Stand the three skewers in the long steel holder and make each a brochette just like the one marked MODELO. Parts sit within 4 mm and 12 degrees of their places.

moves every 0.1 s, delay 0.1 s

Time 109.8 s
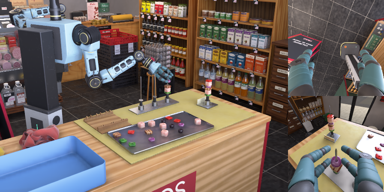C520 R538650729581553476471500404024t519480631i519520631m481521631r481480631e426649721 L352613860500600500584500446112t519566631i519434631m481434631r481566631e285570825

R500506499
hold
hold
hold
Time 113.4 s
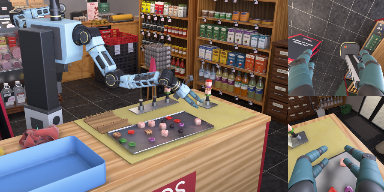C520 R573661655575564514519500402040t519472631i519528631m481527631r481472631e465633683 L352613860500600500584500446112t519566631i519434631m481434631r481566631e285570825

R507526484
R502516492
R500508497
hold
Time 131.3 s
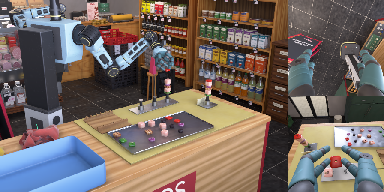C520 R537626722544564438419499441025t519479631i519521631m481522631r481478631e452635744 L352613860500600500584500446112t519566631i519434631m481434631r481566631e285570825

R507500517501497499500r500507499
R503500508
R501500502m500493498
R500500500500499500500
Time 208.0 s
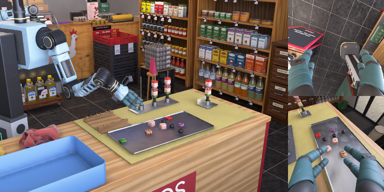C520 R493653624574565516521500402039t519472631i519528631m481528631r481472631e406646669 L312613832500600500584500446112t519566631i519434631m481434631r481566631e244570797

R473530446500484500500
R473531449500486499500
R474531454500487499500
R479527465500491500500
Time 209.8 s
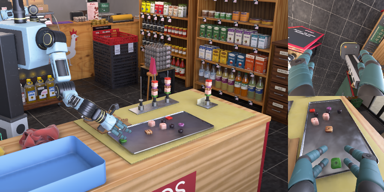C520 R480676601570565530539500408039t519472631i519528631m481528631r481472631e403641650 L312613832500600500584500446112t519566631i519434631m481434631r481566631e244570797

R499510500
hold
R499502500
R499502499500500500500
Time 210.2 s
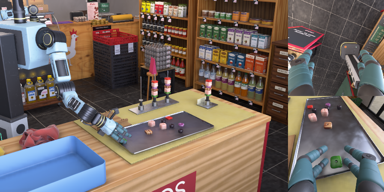C520 R480679601570565530539500408039t519472631i519528631m481528631r481473631e403641650 L312613832500600500584500446112t519566631i519434631m481434631r481566631e244570797

Rr500499500
hold
Rt500506500i500495500m500495500r500505500
hold
Rt500505500i500495500
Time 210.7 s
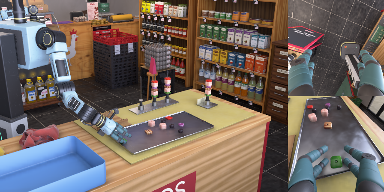C520 R480679601570565530539500408032t519476631i519525631m481526631r481474631e403641650 L311613832500600500584500446112t519566631i519434631m481434631r481566631e244570797

Ri500496500m500495500r500505500
Rt500504499i500495499m500495499r500505499
Rt500506498i500491498m500491498r500510498
R501500499t500499500i500501500m500498500r500504500
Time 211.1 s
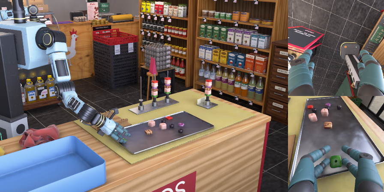C520 R480679601570565530539500408021t519481630i519519630m481522631r481476631e403641650 L311613832500600500584500446112t519566631i519434631m481434631r481566631e244570797

R501492499t500498501i500502501
R501482501t500497501r500504500
R503470508m500498500
R505464519i500501500r500504499
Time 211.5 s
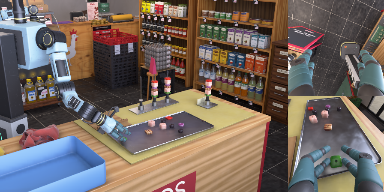C520 R481674602570565529539500408025t519479631i519520631m481523631r481478632e402641651 L312613832500600500584500446112t519566631i519434631m481434631r481566631e244570797

R508461532500499499500m500497500
R511462543500498500500r500504499
R513463550m500496500
R514465553501497500500m500496499
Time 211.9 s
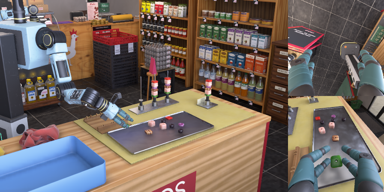C520 R484661615570565529540499408026t519479631i519521631m481523632r481478631e402644658 L312613832500600500584500446112t519566631i519434631m481434631r481566631e244570797

R514467554501497499500m500495499r500504499e506506528
R513469555501497499500e507505527
R513470556501497499500
R513471557501497500500m500495498
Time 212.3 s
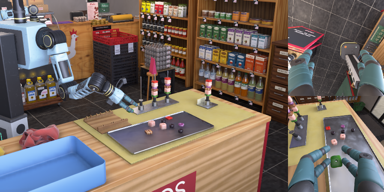C520 R489650634569565531542499409026t519479631i519521631m481522632r481478631e404646668 L312613832500600500584500446112t519566631i519434631m481434631r481566631e244570797

R513472557501497500500r500505499
R512473558501497500500m500495498
R511474558501497500500
R511475558501497500500m500494499
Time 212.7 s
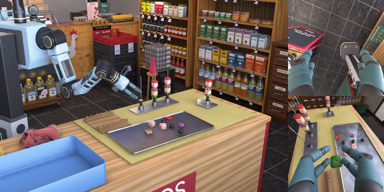C520 R493640655568565533544499410026t519479631i519521631m481522631r481478631e406647675 L312613832500600500584500446112t519566631i519434631m481434631r481566631e244570797

R511476559501497499500
R511476559501497499500r500506498
R510478559m500494498
R509479559501497500500
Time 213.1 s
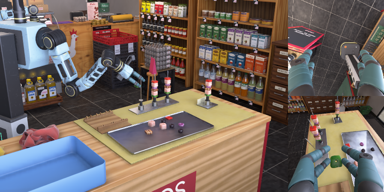C520 R497632676567565535547499412026t519479631i519521631m481522631r481478631e408646682 L312613832500600500584500446112t519566631i519434631m481434631r481566631e244570797

R509482559
R508484556
R506490544500498500500r500506498
R503495530m500493498
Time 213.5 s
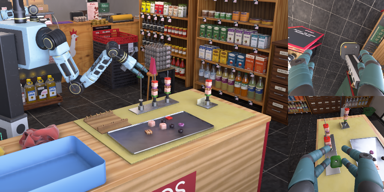C520 R499627695566565537549500413026t519479631i519521631m481522631r481478631e411645689 L312613832500600500584500446112t519566631i519434631m481434631r481566631e244570797

R502499516
R501500507r500507498
hold
hold
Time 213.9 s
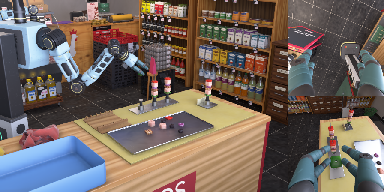C520 R500627700566565537550500413026t519479631i519521631m481522631r481478631e411645690 L312613832500600500584500446112t519566631i519434631m481434631r481566631e244570797

hold
R499506499r500507499
R498512499
R498517499
R498520499m500492498r500508498
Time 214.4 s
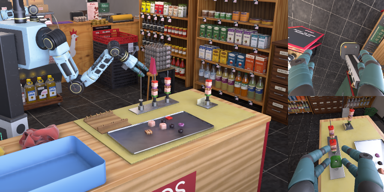C520 R500630700566565538550500413026t519479631i519521631m481522631r481478631e408646690 L312613832500600500584500446112t519566631i519434631m481434631r481566631e244570797

R499527499
R499536500
R500548499
R500556499
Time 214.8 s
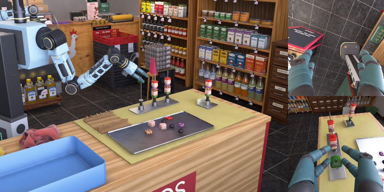C520 R500642700566565538550500413026t519479631i519521631m481522631r481478631e401648690 L312613832500600500584500446112t519566631i519434631m481434631r481566631e244570797

R499559498
R499554499
R499542499
R499529499r500509498
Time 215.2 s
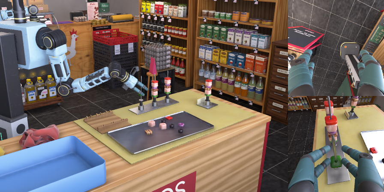C520 R500661700566565538550500413026t519479631i519521631m481522631r481478631e392649690 L312613832500600500584500446112t519566631i519434631m481434631r481566631e244570797

R499516499
Rm500491498r500509497
R500502499
hold
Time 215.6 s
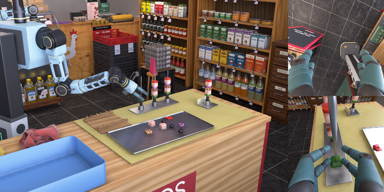C520 R499664700566565537550500413026t519479631i519521631m481522631r481479631e390649690 L311613832500600500584500446112t519566631i519434631m481434631r481566631e244570797

hold
Rt500494500i500506500m500497499r500502498
Rt500493500i500507500m500499499r500499499
R500501499501500500500m500500499r500499499
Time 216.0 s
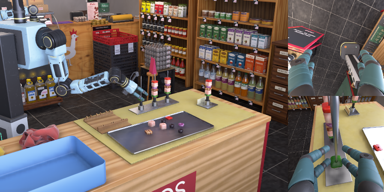C520 R500665700566565537550500413035t519474631i519525631m481522631r481478630e391649690 L312613832500600500584500446112t519566631i519434631m481434631r481566631e244570797

Rm500501499r500498499
Rm500502500r500498500
Rm500502500r500497500
R500498499m500504500r500496501
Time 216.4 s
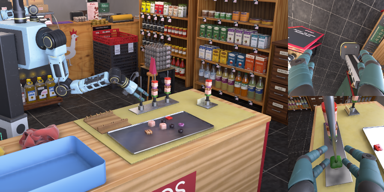C520 R500665700566565538549500413040t519472631i519528631m481524631r481476630e390649690 L312613832500600500584500446112t519566631i519434631m481434631r481566631e244570797

R500491499
R500480499
R500464499m500502501
R500451499
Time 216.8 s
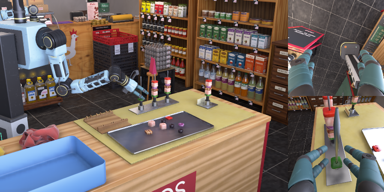C520 R500659700566565538549500413040t519472631i519528631m481527631r481473631e392649690 L312613832500600500584500446112t519566631i519434631m481434631r481566631e244570797

R500442499
R500439498
R500441498
R499448495
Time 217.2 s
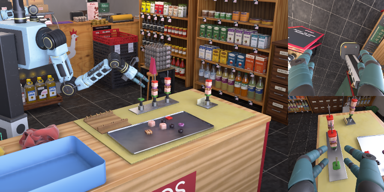C520 R500638700566565538549500413040t519472631i519528631m481529631r481472631e402647691 L312613832500600500584500446112t519566631i519434631m481434631r481566631e244570797

R496462487
R493477476500499500500
R492495463
R493510453500498500500
